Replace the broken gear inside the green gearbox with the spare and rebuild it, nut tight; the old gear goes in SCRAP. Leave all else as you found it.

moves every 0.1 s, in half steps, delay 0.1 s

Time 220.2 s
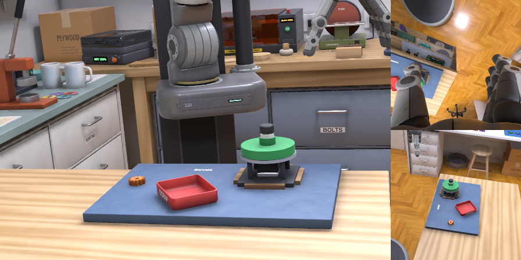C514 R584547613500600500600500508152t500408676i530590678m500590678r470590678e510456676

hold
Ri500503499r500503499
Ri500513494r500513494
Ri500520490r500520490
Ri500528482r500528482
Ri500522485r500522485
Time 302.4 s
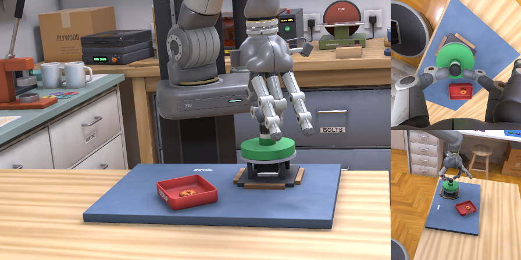C514 R530576559500600500545500411025t500475658i530624657m500523660r470625656e522469650

R499500502500396500500
R502500501500396500500
R502500501500398500500e483496496
R499500502500398500500
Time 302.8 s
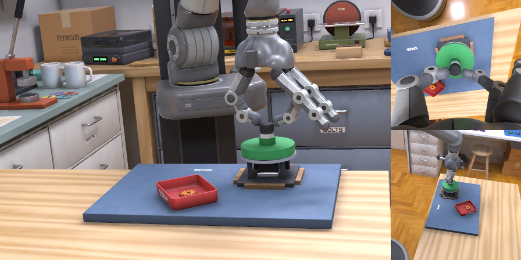C514 R530576560500600500592500461025t500475658i530624657m500523660r470625656e517468650

R499500502500398500500
R499500502500398500500
R500500500500398500500
R500498500500398500500
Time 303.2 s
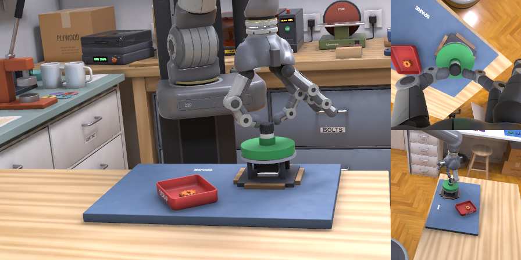C514 R530576560500600500588500547025t500475658i530624657m500523660r470625656e512467649

R497498501500398500500
R497500501500400500500e488500497
R500500500500424500500
R500500500500464500500
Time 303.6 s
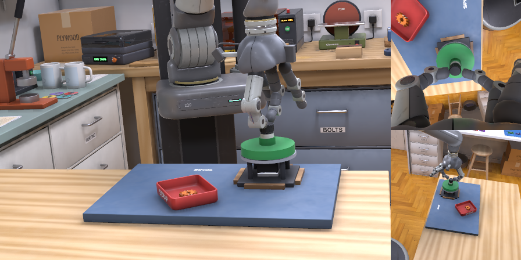C514 R530576560500600500540500592025t500475658i530624657m500523660r470625656e509467648

hold
hold
hold
R502500501500504500500t500505500m500494500
hold
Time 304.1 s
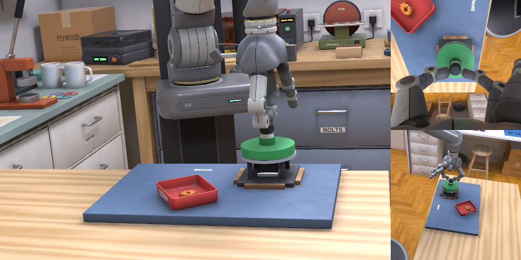C514 R530576560500600500532500595025t500475658i530624657m500523660r470625656e508467648

R500500500500506500500
R500500500502510501500t500501498m500498498r500499501
R501502503502520501500t500508495i500495504m500487492r500496504
R502502501500534500500t500515491i500493506m500477485r500493506
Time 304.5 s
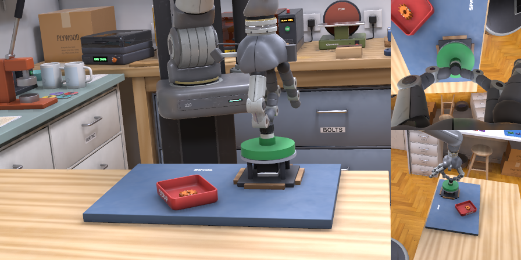C514 R530576560500600500537500593019t500477659i530624657m500519661r470625656e509467648

R500500500500562500500t500518489i500493506m500472481r500493506
R500500500500588500500i500492506r500492506
R500500500500600500500t500519489i500492506m500471482r500492506
R500500500500604500500t500518490i500492506m500472483r500492506
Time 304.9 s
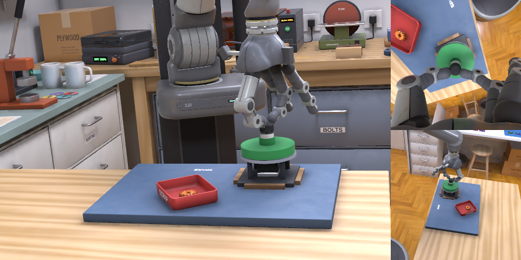C514 R530576560500600500580500560018t500477658i530616664m500519660r470616664e512467648

R500500500500604500500i500492505m500473483r500492505
R500500500500602500500t500517490i500492505m500475484r500492505e524502507
R500500500498602499500t500516491i500492505m500477486r500492505
R500500500498602499500t500515492i500492505m500478487r500492505
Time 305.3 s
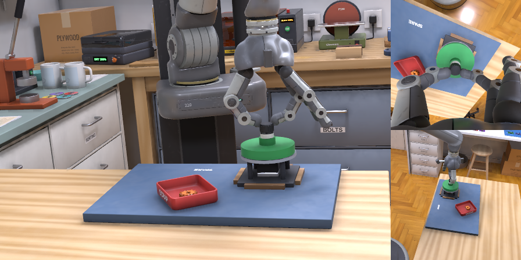C514 R530576560500600500599500484018t500477659i530606671m500518660r470607670e517467649

R500500500500604500500t500514492i500493504r500492504
R500502500500604500500i500496502m500479487
R500502500500602500500t500513493m500480488
R500500500500604500500i500498500r500496501e531508504
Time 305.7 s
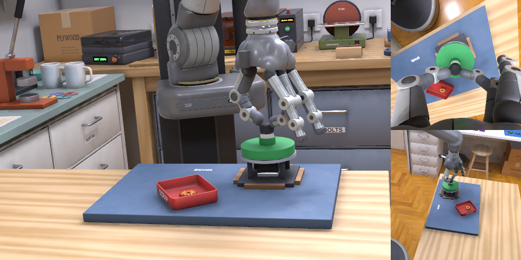C514 R530576559500600500557500418018t500477659i530599675m500519661r470598675e521468650

R500502500500608500500r500497501
R500502500500608500500i500497501
R500502500500608500500
R499502502499608502500
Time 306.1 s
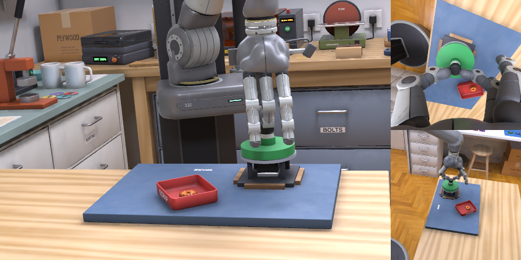C514 R530576559500600501478501402018t500477659i530596675m500518661r470595676e528470651

R499502502499606502500e538512508
R499502502500608500500
R499502502500608500500
R499502502500608500500
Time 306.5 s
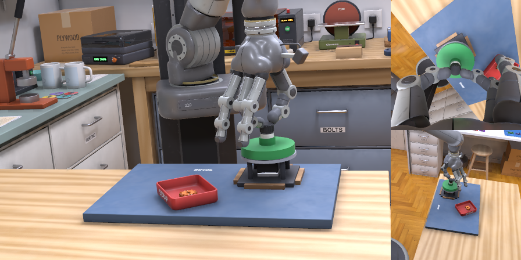C514 R530576560500600500419500441018t500477659i530595676m500519661r470595676e534472652

R499502502500608500500e547524505
R499502502499608502500
R501502503501608503500
R502502501502608501500
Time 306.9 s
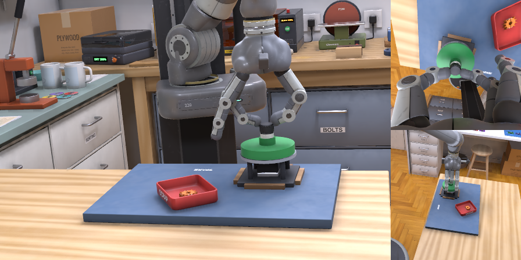C514 R530576560500600500402500521018t500477659i530595676m500518661r470595676e544477653

R502502501500608500500
R502502501500606500500
R502502501502606501500
R502502501502608501500
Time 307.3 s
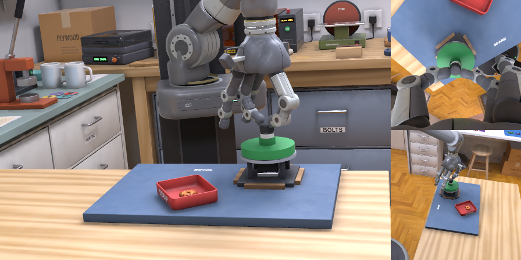C514 R530576560500600500459500591018t500477659i530595676m500518661r470595676e557488653

R502502501500608500500e552562494
R500502500500608500500
R500502500502600501500
R500502500502586501500
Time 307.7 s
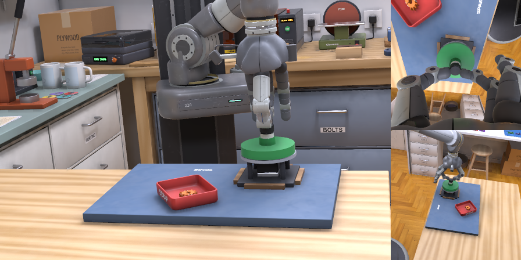C514 R530576560500600499539500592018t500477659i530595676m500518661r470595676e567501652

R500502500500560500500
R500502500500526500500
hold
hold
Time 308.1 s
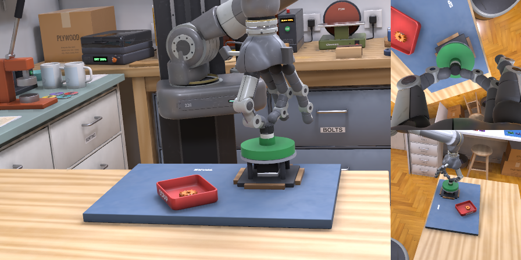C514 R530576560500600499570501572018t500477659i530595676m500518661r470595676e570507651

R500502500501496498500t500510495m500485492e501504498
R500502500501494498500t500503499m500495498e502508497
R499502502500492500500t500499500m500501500e501504498
R499502502500484500500t500498500m500502500
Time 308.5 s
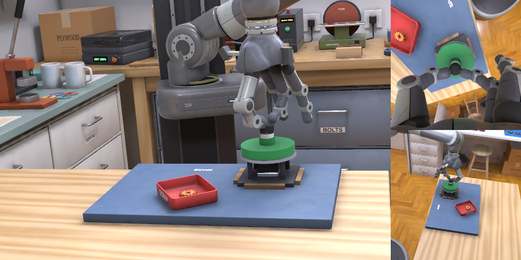C514 R530576560500600500568500574018t500477659i530595676m500518661r470595676e570507650

R499502502500448500500t500496500m500504500
R499500502500410500500m500504500
R497498501500394500500t500497500
R498498499500392500500t500499500i500511494r500511494
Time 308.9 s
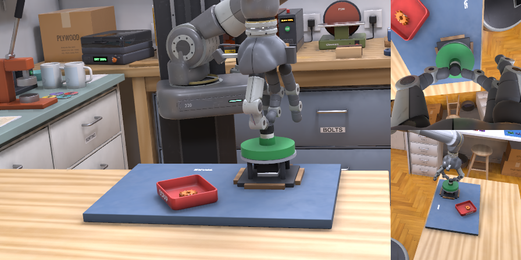C514 R530576560500600500525500597025t500474659i530595676m500522661r470595676e564497652

R498498499500392500500t500501500i500519489r500520489
R498498499500392500500i500520488
R498498499500392500500t500502499i500518488r500515491
R498500499500394500500i500512491r500512491
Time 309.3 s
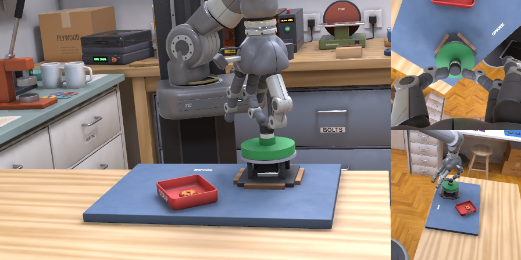C514 R530576560500600500445500583025t500474659i530614666m500523661r470613666e553485653

R500500500498394499500i500508494r500509493
R500498500498394499500i500504496r500506495
R498498499500392500500
R499500497500392500500i500501499r500501499e460476495
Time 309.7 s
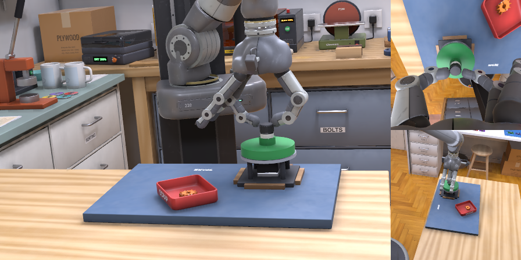C514 R530576560500600500403500526024t500475658i530623658m500523661r470623658e545478653

R499500497500394500500
R500500500500394500500
R500498500500392500500r500502498
R500500500500392500500
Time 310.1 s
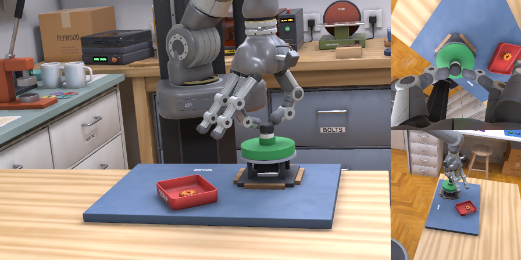C514 R530576559500600500422500437024t500475658i530625657m500523661r470623659e533472652

R501500498500394500500
R500500500501394498500
R500498500501394498500e473492497
R502500501500392500500
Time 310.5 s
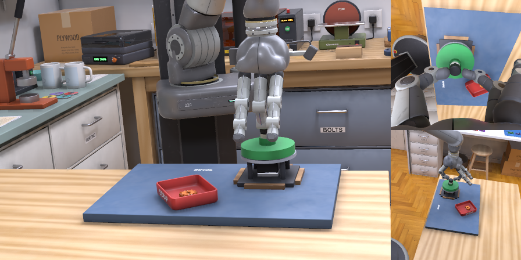C514 R530576559500600500494500400024t500475658i530624657m500523661r470623659e526470651

R503500502500392500500
R502500501500394500500
R500500500500394500500
R500500500500396500500
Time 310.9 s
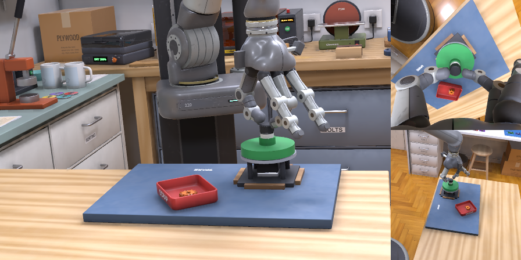C514 R530576560500600500562500422024t500475658i530624657m500523661r470623659e521468650

R499500502500398500500
R499500502500398500500e483498496
R502500501500398500500
R502500501500398500500
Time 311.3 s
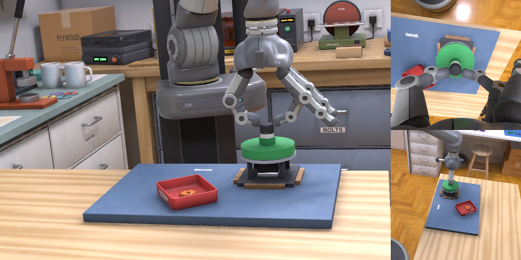C514 R530576560500600500600500500024t500475658i530624657m500523661r470623659e515467649

R499500502500398500500
R497498501500398500500
R499498502500400500500
R499500502500400500500
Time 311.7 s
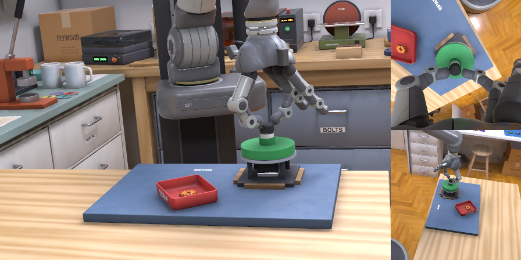C514 R530576560500600500577500564024t500475658i530624657m500523661r470623659e511467649

R498500499500422500500
R498500499500464500500
hold
hold
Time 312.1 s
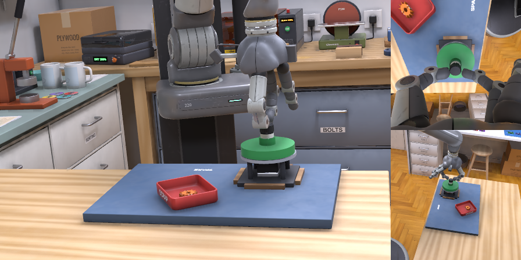C514 R530576560500600500532500595024t500475658i530624657m500523661r470623659e508467648

hold
R500500500500502500500t500505500m500494499r500502498
R500500500500504500500
R500500500500508500500
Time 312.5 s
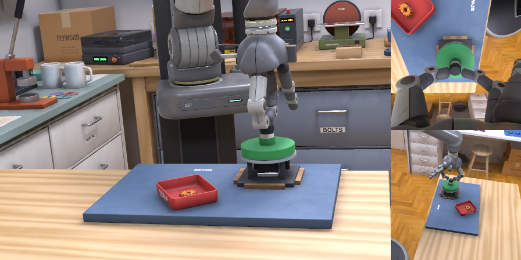C514 R530576560500600500533500594021t500476658i530624657m500520660r470623659e508467648

R502500501500510500500t500501499m500498499r500502498
R502502501500518500500t500508495i500495504m500487492r500499500e512502501
R502502501501532498500t500515491i500493506m500476485r500496503
R502500501500562500500t500518489i500493506m500471481r500493505
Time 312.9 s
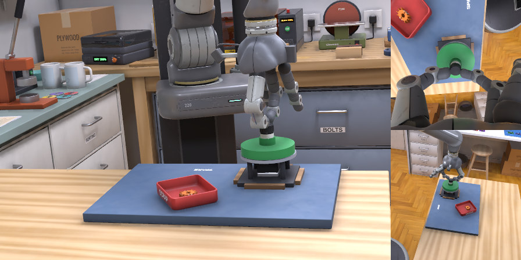C514 R530576560500600500544500590019t500477658i530622659m500519660r470620661e509467648

R502500501500590500500i500492506r500494505
R502500501500600500500t500520489i500492506m500470481r500496503
R500502500501602498500t500519489i500492506m500472482r500498501
R500502500501604498500t500518490i500492505m500473483r500498501
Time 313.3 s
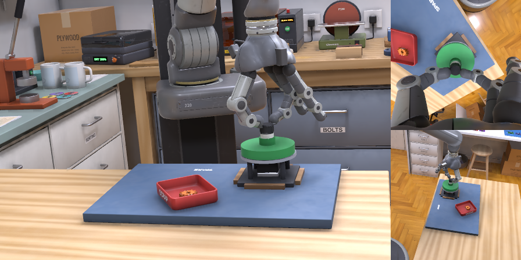C514 R530576560500600499594500533019t500477658i530612667m500519661r470610669e513467649

R501502498502604501500t500517490i500492505m500474484r500498501e528504502
R501502498502602501500t500516491i500492505m500475485r500495503
R500502500500602500500i500492505m500476485r500494503
R500502500498602499500t500515491m500477486
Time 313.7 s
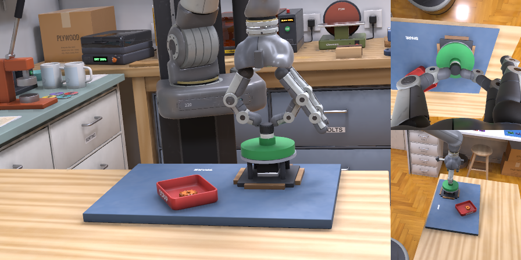C514 R530576560500600500590500456019t500477658i530603673m500519661r470605672e518468649

R500502500500604500500i500497502r500495502
R500502500500604500500t500515492i500499500m500478487r500495503e529508503
R500502500500606500500r500494503
R500502500500606500500t500514492r500495502
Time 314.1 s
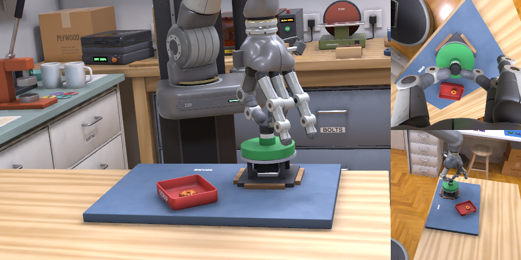C514 R530576559500600500530500405019t500477658i530599675m500519661r470599675e524469650

R498502499500608500500i500498501r500497501
R500502500500608500500i500497501r500498501
R500502500499608502500e539512507
R499502502499608502500
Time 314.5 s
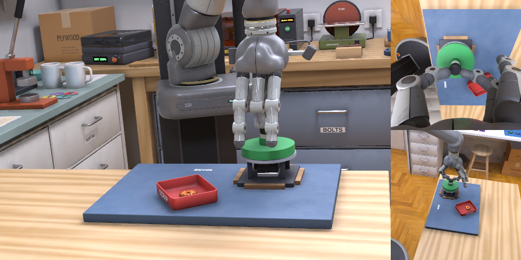C514 R530576559500600500450500414019t500477658i530596676m500519661r470595676e531471651

R499502502500608500500i500498501
R499502502500608500500
R499502502500608500500e547522505
R499502502500608500500
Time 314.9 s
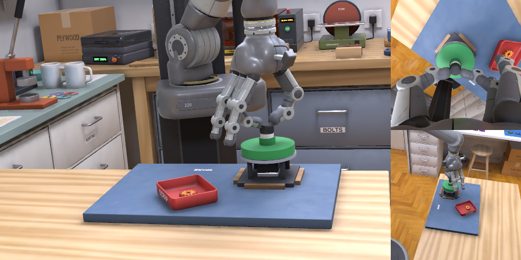C514 R530576560501600500402501480019t500477658i530595676m500519661r470595677e539475653

R499502502502606501500
R499502502502608501500
R501502503501608503500
R502502501499608502500
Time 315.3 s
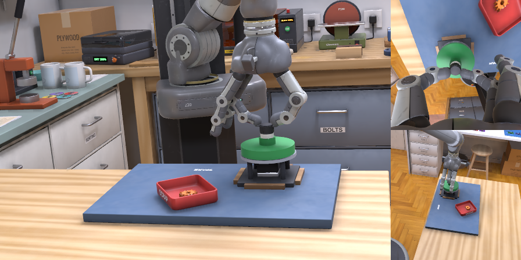C514 R530576560500600500419500558018t500477658i530594677m500519661r470595677e550481653

R502502501500608500500
R502502501500608500500e554554495
R502502501502608501500
R502502501502606501500
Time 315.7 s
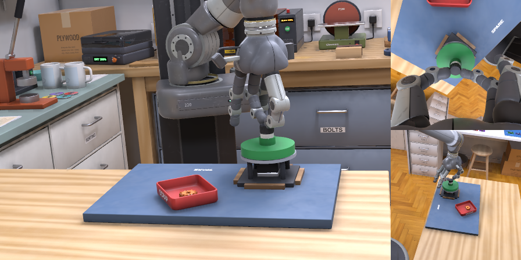C514 R530576560500600500489500599018t500477659i530594677m500519661r470595677e561492653

R500502500500608500500
R500502500500600500500
R500502500502586501500
R500502500503560499500
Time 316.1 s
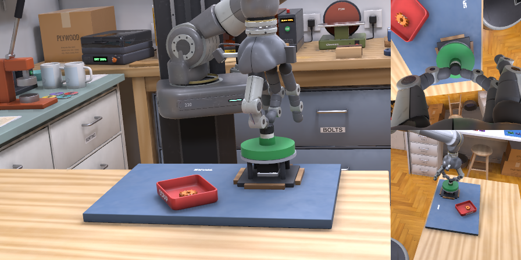C514 R530576560500600500560500580019t500477658i530594677m500519661r470595677e569505651

R500502500500526500500
hold
hold
Rt500511494m500484491
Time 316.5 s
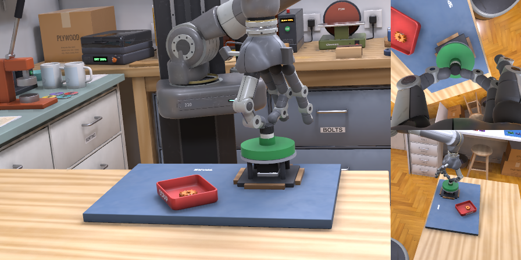C514 R530576560500600499569501572019t500477658i530594677m500519661r470595677e570507651

R500502500501496498500t500504498m500494497
R500502500501492498500t500499500m500501500
R500502500500482500500t500497500m500502500
R499502502500446500500t500496500m500504500
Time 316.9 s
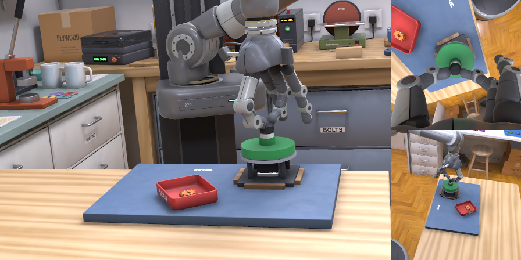C514 R530576560500600500564500577020t500477658i530594677m500519661r470595677e570506651

R499500502500410500500i500502499m500504500r500502499
R497498501500394500500t500499500i500516491r500516491
R497498501500392500500i500523487r500517491
R498498499500394500500t500501500i500523485r500516490
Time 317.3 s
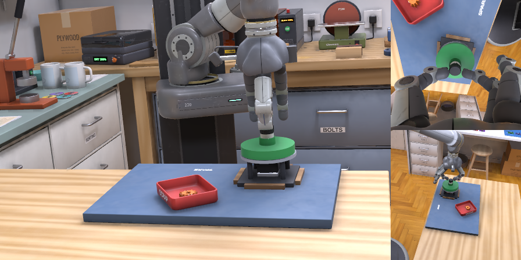C514 R530576560500600500504500600026t500474658i530602673m500523661r470603673e564496652

R498498499500392500500i500515489r500515489
R498500499498392499500i500505495r500512491
R498500499498394499500i500503497r500510492
R497498501500394500500i500503497
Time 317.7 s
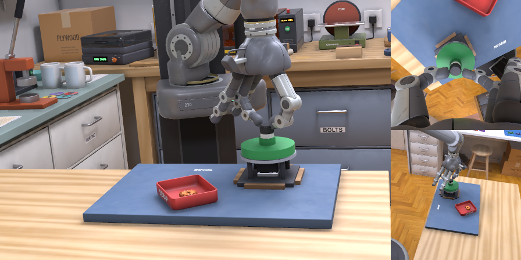C514 R530576560500600500422500563025t500475658i530617664m500523661r470622659e550482653

R500498500500392500500r500503498
R501500498500392500500e457474500
R499500497500392500500i500506495
R499500497500394500500
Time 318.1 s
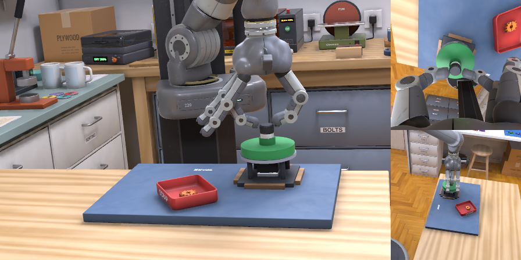C514 R530576560500600500400500494025t500475658i530615665m500523661r470625657e542477653

R500498500498394499500
R500498500500392500500i500505496r500501499
R500500500500392500500i500505496e468488493
R501500498501394498500i500505496
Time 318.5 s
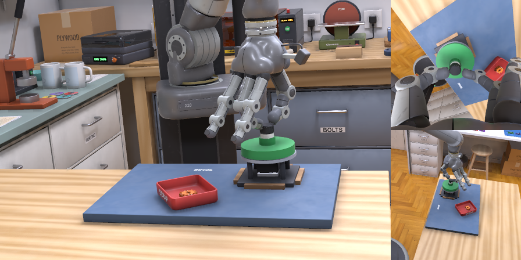C514 R530576559500600500446499416025t500475658i530620661m500523661r470623658e531471652

R502500501501394498500i500504496
R500498500500392500500i500503497r500502498
R502500501500392500500
R502500501500394500500
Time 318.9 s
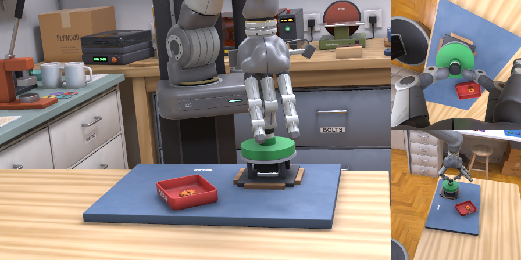C514 R530576559500600500515500401025t500475658i530624658m500523661r470623659e525470651

R500500500500394500500
R500500500500394500500e481496497
R502500501500396500500
R501500503500398500500
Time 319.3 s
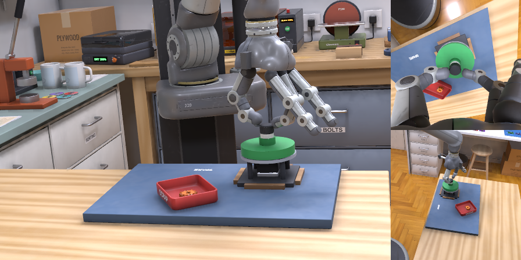C514 R531576560500600500588500452025t500475658i530624657m500523661r470623659e518468650

R499500502500398500500
R499500502500398500500
R500500500500398500500
R500500500500398500500
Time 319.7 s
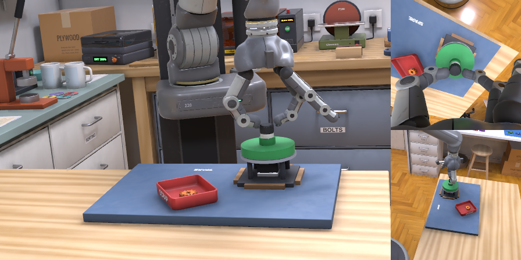C514 R530576560500600500596500529025t500475658i530624657m500523661r470623659e513467649

R499500502500398500500e486498496
R499500502500398500500
R500498500500400500500
R497500501500424500500
